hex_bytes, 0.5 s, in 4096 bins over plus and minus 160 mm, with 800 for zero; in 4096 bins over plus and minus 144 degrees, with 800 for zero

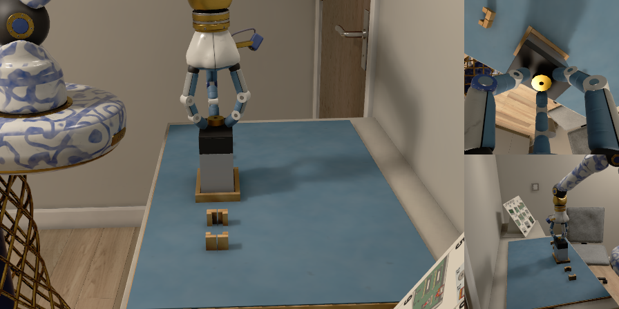R -36 326 973, 1 100 0, 11 0 -99, 36, tips 0 -26 146, 22 13 146, -22 13 147. Camera 471, -1 38 93, 100 2 0

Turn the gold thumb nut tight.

80E7F27F9804806496BFD800800800800800800800800800
